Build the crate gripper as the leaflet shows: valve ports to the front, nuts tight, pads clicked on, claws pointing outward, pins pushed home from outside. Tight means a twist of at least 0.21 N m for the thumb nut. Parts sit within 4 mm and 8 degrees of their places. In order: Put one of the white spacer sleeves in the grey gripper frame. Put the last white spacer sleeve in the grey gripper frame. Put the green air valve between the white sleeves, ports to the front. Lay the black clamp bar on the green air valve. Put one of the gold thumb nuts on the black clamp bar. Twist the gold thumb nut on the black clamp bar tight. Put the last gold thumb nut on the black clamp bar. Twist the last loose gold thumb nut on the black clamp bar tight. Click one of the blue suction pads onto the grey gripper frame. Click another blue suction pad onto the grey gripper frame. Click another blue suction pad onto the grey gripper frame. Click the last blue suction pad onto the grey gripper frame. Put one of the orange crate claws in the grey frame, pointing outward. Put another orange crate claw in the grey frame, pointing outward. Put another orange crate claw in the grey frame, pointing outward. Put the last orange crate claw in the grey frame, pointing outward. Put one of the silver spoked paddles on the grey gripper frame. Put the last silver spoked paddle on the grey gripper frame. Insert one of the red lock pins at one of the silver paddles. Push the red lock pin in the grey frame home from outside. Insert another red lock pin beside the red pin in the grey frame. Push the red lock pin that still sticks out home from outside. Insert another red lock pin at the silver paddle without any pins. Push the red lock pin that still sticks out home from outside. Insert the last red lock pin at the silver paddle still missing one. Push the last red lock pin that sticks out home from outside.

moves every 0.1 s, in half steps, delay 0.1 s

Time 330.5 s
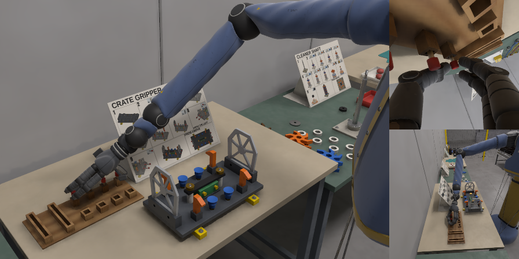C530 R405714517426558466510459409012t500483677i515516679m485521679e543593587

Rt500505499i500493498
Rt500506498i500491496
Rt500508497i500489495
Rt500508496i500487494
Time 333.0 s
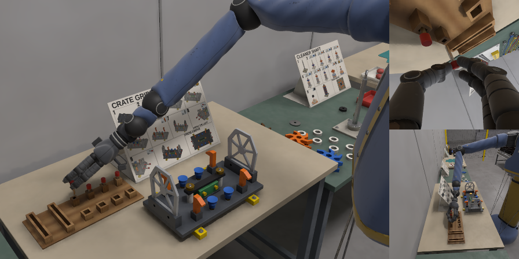C530 R405702516426558466510459409009t500486676i515514678m485521679e544585591

R548442453517492464500e464394483
R562472436523490450500e437396454
R573502430529488441500
R577518427532486438500
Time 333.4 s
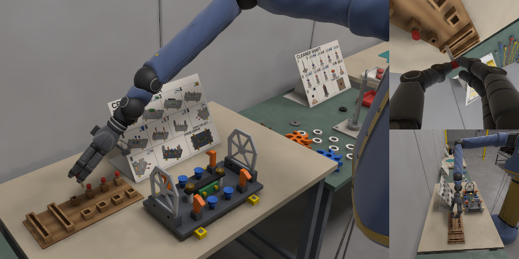C530 R415693509442576469506467406009t500486676i515514678m485521679e538566588

R578524431534488438500e399470386
R574520432533490442500e407498384
R571522437532490447500
R567520439530490449500
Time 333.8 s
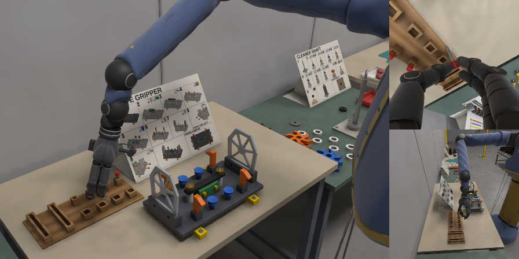C530 R431698495480597485505485401009t500486676i515514678m485521679e520558568

R559516441529490453500
R559520441530490455500
R560520443530490457500
R560520445530490459500
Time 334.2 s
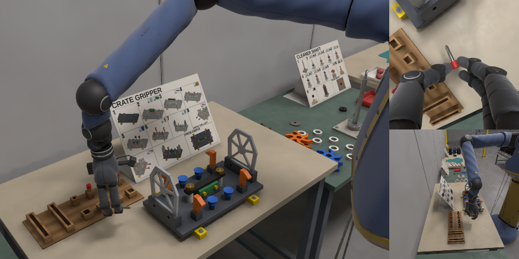C530 R445702484514599504510502401009t500486676i515514678m485521679e503558540

R563524448530492459500
R572530461529492461500e465554338
R577536476526492466500e477552360
R567534499518494478500e488534411
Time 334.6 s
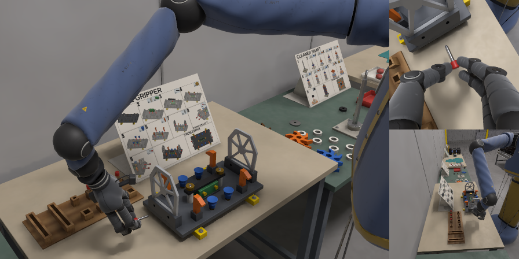C530 R459708475540589524519517403009t500486676i515514678m485521679e493565510

R549528512510498490500e493516456
R525510513
hold
hold
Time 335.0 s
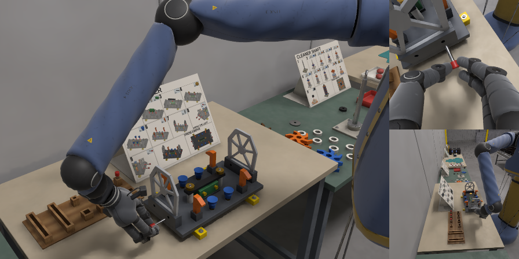C530 R469713476548582532524523406009t500486676i515514678m485521679e492568499

hold
R505498505
R511496512
R513496514
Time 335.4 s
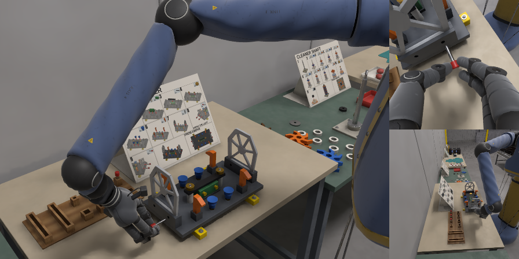C530 R469713476548582532524523406009t500486676i515514678m485521679e492568500

R512496510
hold
hold
hold
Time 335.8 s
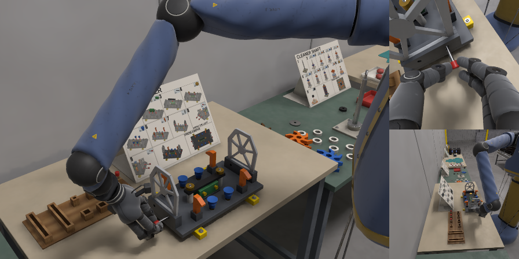C530 R471713479547582532524523406009t500486676i515514678m485521679e492567503

R511498504
R521498512
R524498518
R520498518
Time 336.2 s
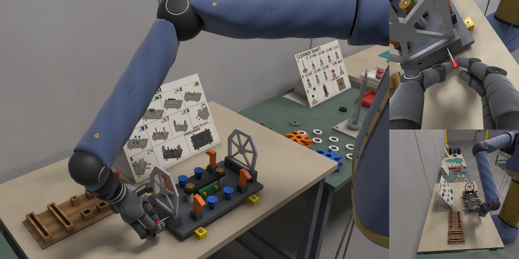C530 R473713480548582532524523406009t500486676i515514678m485521679e493567506

R515496511
R506496501
hold
hold
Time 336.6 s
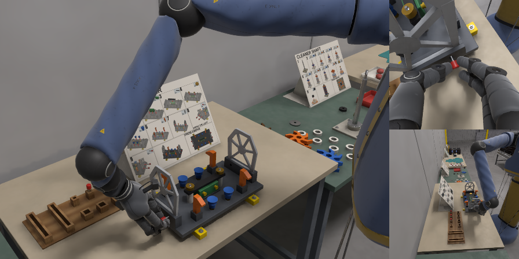C530 R476713483547582532524523406009t500486676i515514678m485521679e493566509

Rt500500501i500499500
Rt500500501
Rt500499500i500501500m500501500
Rt500499499i500502499m500503500
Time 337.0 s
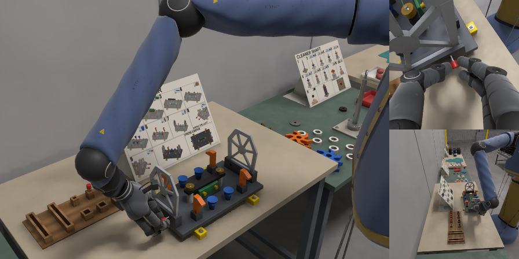C530 R476713482548582532524523406011t500484677i515515679m485521679e493566509

Rt500497499i500503499m500504500
Rt500496500i500504500m500505500
Rt500497500i500503500m500501500
Rt500496500i500504500m500498500
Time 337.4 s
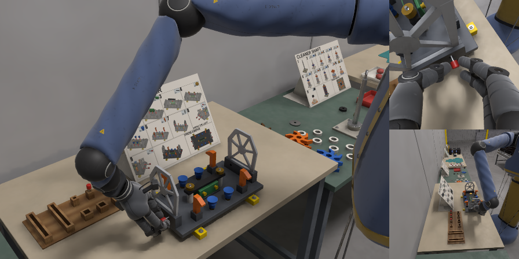C530 R476713482548582532524523406017t500482676i515518678m485524679e493566509

R499498496
R485498485
R476498470
R487500458t500499500
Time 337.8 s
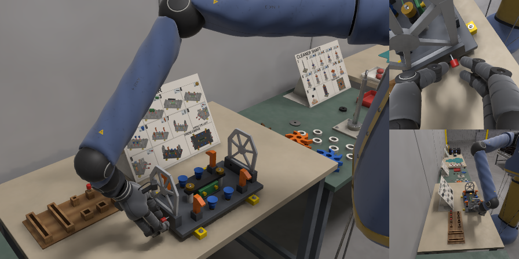C530 R475713482548582532524523406021t500478676i515521678m485522679e493567508

R506502458
R519502474
R523500493e500498500
R522498508e500498510
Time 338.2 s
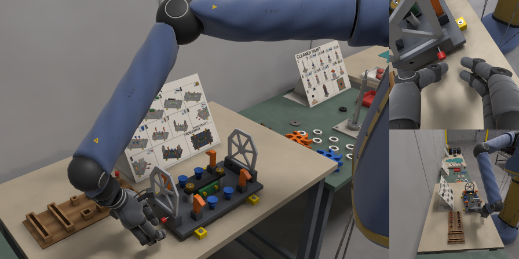C530 R474714474548582532524523406022t500477676i515522678m485522679e492569502

R519498512e503500516
R512498508
hold
Rt500499501
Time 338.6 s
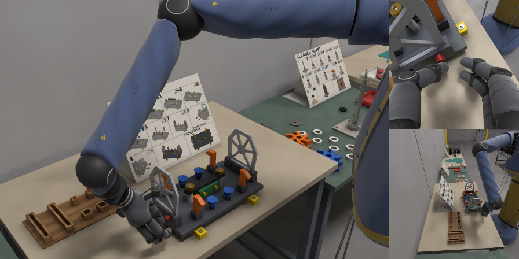C530 R477714476547582532524523406021t500478676i515522678m485522679e493567505

hold
hold
R504498499t500499501
R494494491t500500501i500499500m500498499
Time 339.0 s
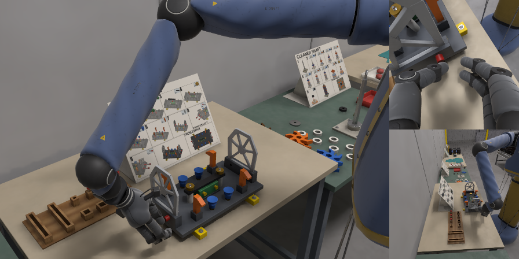C530 R477714476547582532524523406022t500478676i515522678m485522679e493567505

R475486479
R451472479494502509500t500501500
R430460496482502524500
R424456526476500533500e519432602
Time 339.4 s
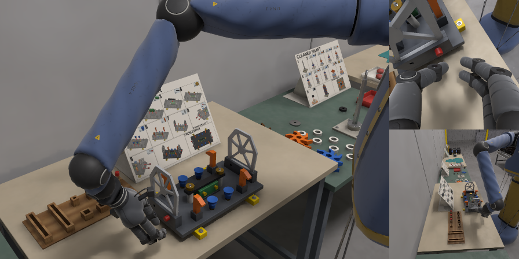C530 R472711473546584530523522405021t500478677i515521678m485521678e492566503

R436464546473500536500e531436622
R448472554471500537500e544450644
R450476557469502537500e557466658
R448476558469502539500e567480658
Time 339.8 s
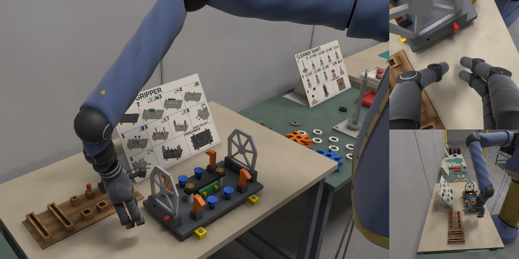C530 R457705481524596514519510402020t500478677i515521678m485521678e499553528

R448476558469502539500e574494650
R448476558470502541500e583502648
R447478562468502541500e594518648
R448478564466500542500e600534641
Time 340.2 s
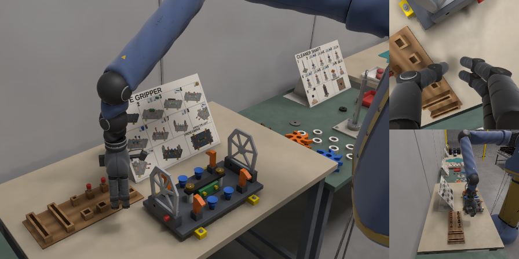C530 R445701493497600493517494402020t500478677i515521678m485521678e513549558

R445476569464500544500e609544635
R441478571465502546500e611558622
R436478574461502551500e613578612
R429480580458502555500e614596597
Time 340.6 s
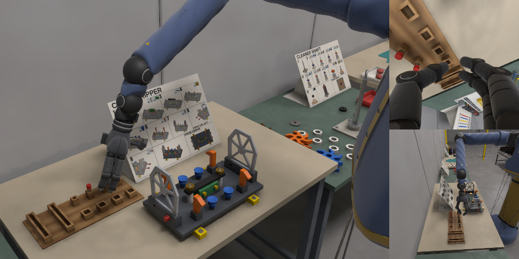C530 R433696506468590471521477405020t500478677i515521678m485520678e534556584

R433500581461502551500e594612569
R443536571468502543500e555624532
R457556550478502531500
R475556530489502518500
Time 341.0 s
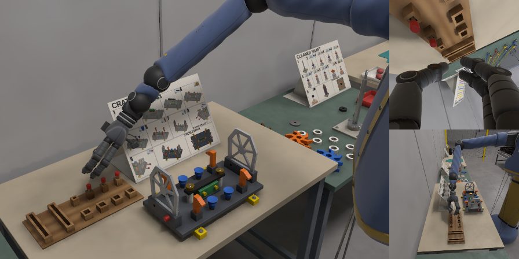C530 R418697521442565451531462413020t500478677i515521678m485520678e551576597

R490540512496502509500
R500518502
R504502499
hold
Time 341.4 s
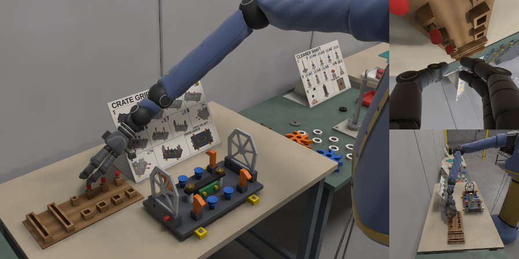C530 R414706526437558448533460415020t500478677i515521678m485520678e552586596

hold
hold
hold
R499498496
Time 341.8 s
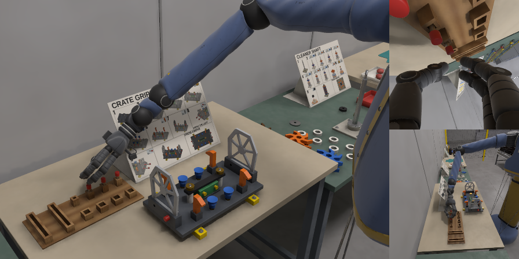C530 R414706526436557449533460415020t500478677i515521678m485520678e552587596

hold
R501496496
hold
hold
R502514498
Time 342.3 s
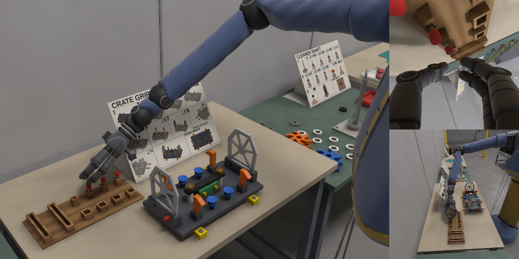C530 R414706526436557449533460415020t500478677i515521678m485520678e552587596

R502530498500500498500
R504536497
R502530500
R502518498
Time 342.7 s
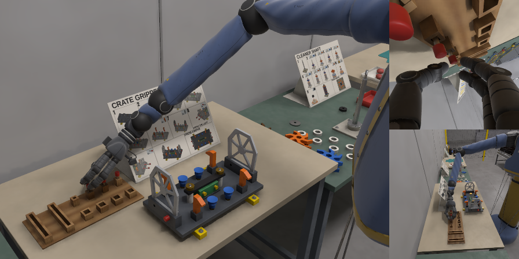C530 R414712526437558448533459415020t500478677i515521678m485520678e551590595

hold
R502496498
R504496497500500500500
Rt500508499i500492500
hold
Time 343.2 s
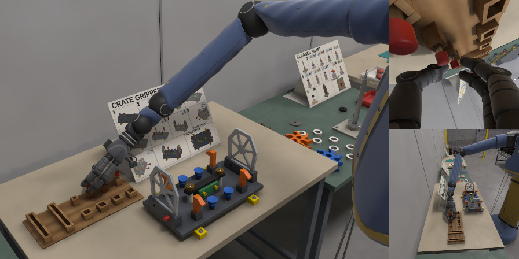C530 R415714526437558448533459415020t500478677i515521678m485520678e551592594

Rt500507500
Ri500495499
Rt500505500i500493499
Rt500506499i500490498
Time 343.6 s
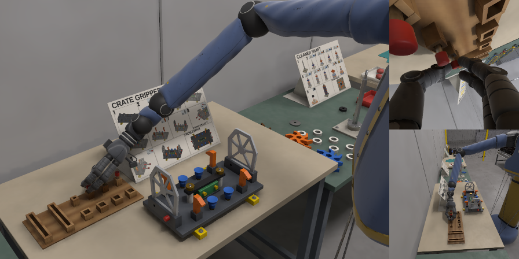C530 R415714526437558448533459415011t500484677i515516679m485520678e551592594

Rt500507498i500488497
Rt500507497i500485495
R500498498t500508495i500484493
Ri500484493
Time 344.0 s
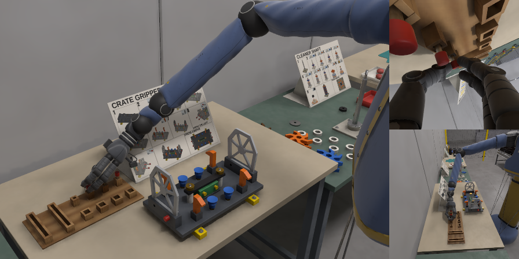C530 R415714526437558448533459415010t500485678i515514680m485520678e551592594

hold
hold
hold
R502478498e496488501
R502458498e499474506
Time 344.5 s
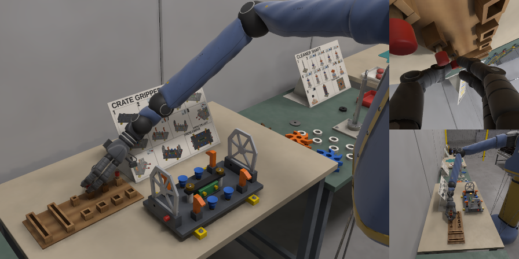C530 R415714526437558448533459415010t500484677i515513679m485520678e551593594

R499446496
R501452496
R500470498
hold
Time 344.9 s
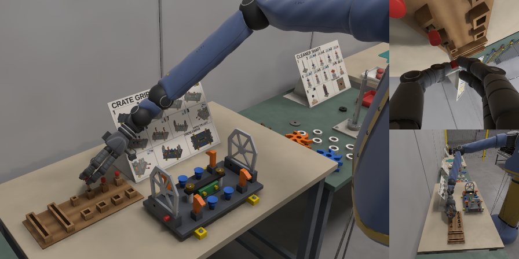C530 R414705526437558448533459415010t500485676i515513679m485520678e552586596

hold
R503468493502500498500
R509440486507500493500
R520434469516498480500e472414493
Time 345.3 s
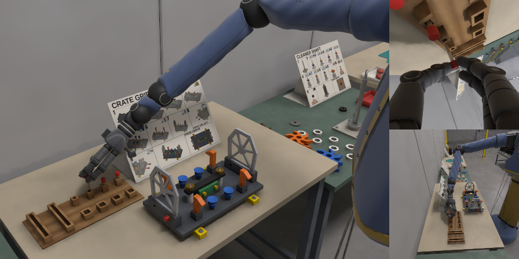C530 R414703526437558448532459415010t500485676i515513679m485520678e553584597

R535450450528496466500
R541474439535498454500
R546502434541498449500
R546516434541498449500e389440396
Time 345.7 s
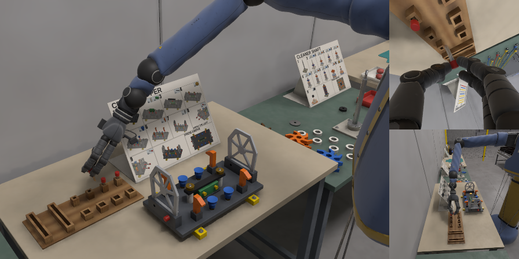C530 R421693517452578459526468409010t500485676i515513679m485520678e544564593

R543520440539498451500
R540518445538498456500
R538518447534498458500
R538516447532498459500
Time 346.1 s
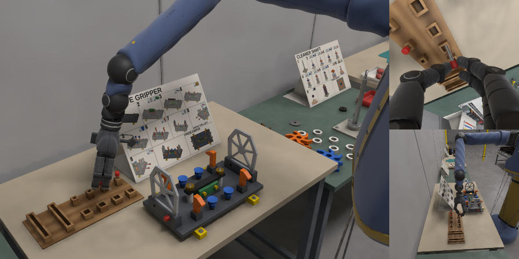C530 R430698506482597482519485403010t500485676i515513679m485520678e523553571

R537516450533498461500
R533518450533498463500e417510342
R533518450531498463500e425518336
R533518452529498463500
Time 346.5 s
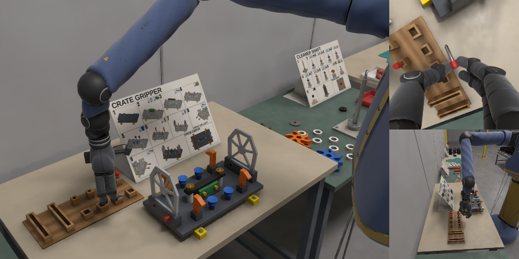C530 R438702497509600503519501402010t500485676i515513679m485520678e505552544

R536518456530498465500
R545526462532498465500
R557536468531498463500
R558536482527500470500
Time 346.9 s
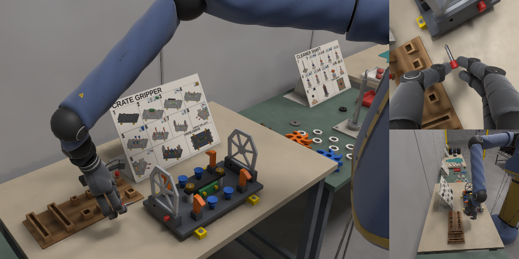C530 R446707489533592522522515404010t500485676i515513679m485520678e494559512

R551530502517500482500
R537522513508500490500
hold
hold
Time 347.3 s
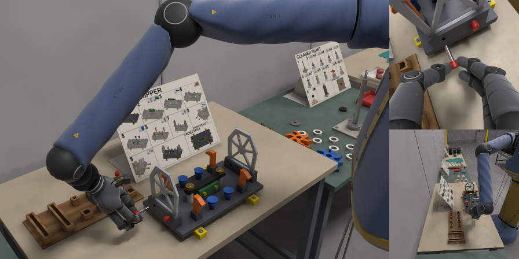C530 R456713488546582533525523406010t500485676i515513679m485520678e492570498

hold
R504498497
hold
R504498501
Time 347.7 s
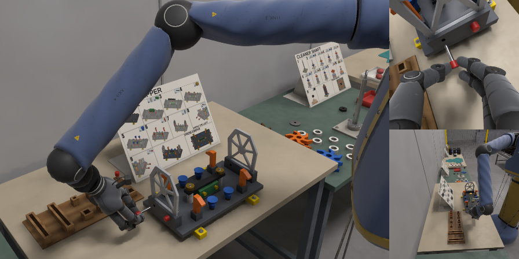C530 R457713489547582533526524406010t500485676i515513679m485520678e492570497

R509498506
R517498511500500502500
R517498511
R511498506
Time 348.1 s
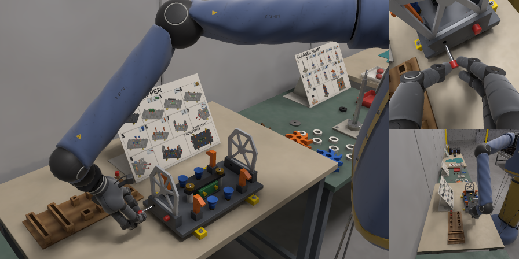C530 R458714490547582534526524406010t500485676i515513679m485520678e492569500

R506498501
hold
hold
hold
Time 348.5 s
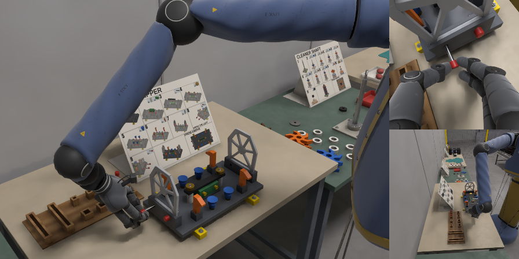C530 R460714491546582534526524406010t500485676i515513679m485520678e492569502

hold
R504496499
R504496499
R504496499
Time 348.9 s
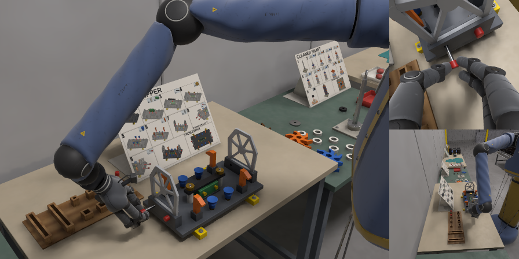C530 R460714491546582534526524406010t500485676i515513679m485520678e492569502

hold
hold
R504498499
R511498506
R519498512
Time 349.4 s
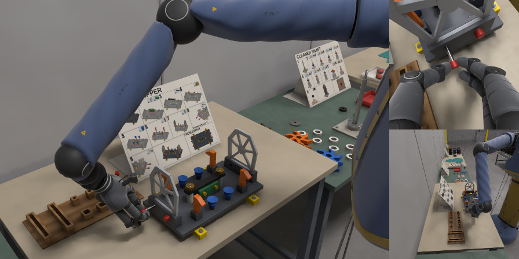C530 R460714492546582534526524406010t500485676i515513679m485520678e492569503

R522496516
R520496516
R514498509
hold
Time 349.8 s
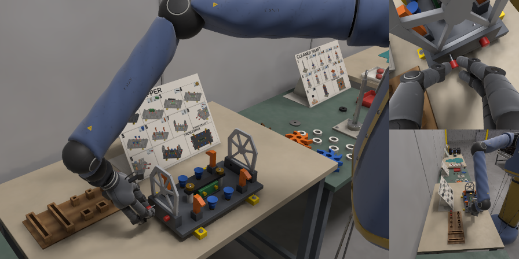C530 R464714495546582534526524406010t500485676i515513679m485520678e493567508

hold
hold
Rt500501500i500499499
Ri500499500
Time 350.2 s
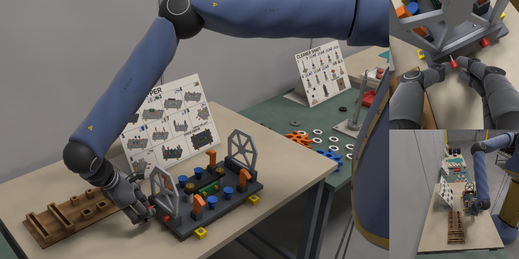C530 R465714495546582534526524406010t500485676i515513679m485520678e493567509

Rt500499500i500501500m500501500
Rt500498500i500501500m500503500
Rt500497499i500502499m500504500
Rt500496499i500504499m500505500
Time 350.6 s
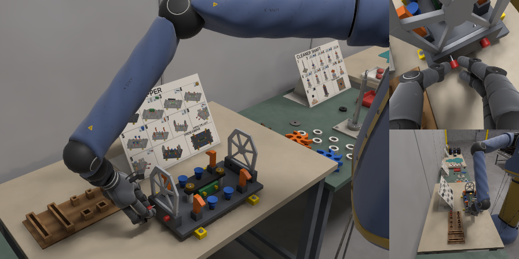C530 R465714495546582534526524406014t500482677i515516679m485522678e493567509

Rt500495500i500507499m500502500
Rm500499500
R499496496i500503500m500496500
R487496484m500497500
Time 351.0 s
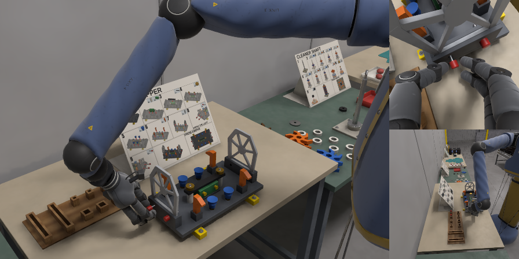C530 R465714495546582534526524406023t500478677i515522678m485524678e493567509

R476498470
R488498460
R508498460
R519498476
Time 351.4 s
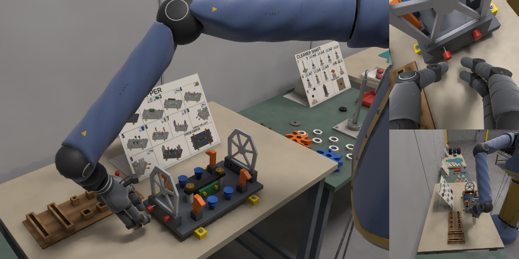C530 R461714489546582534525524406022t500477677i515522678m485522678e492569503

R524498495
R522498508
R518498511
R510498508
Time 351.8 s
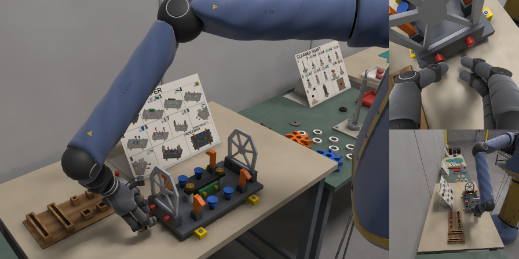C530 R466714489546582534526524406022t500477677i515522678m485522678e493568505

R504496501500500500500
hold
Rt500498501
R504498501
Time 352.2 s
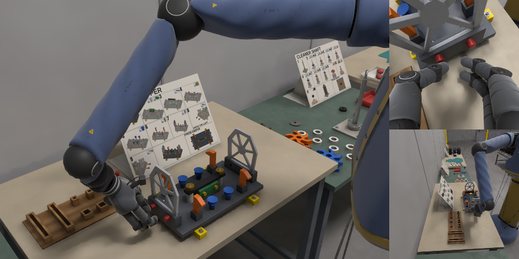C530 R466714489546582534526524406021t500478676i515522678m485522678e493568507

Re498504490
Rt500497501
Rt500496501
hold
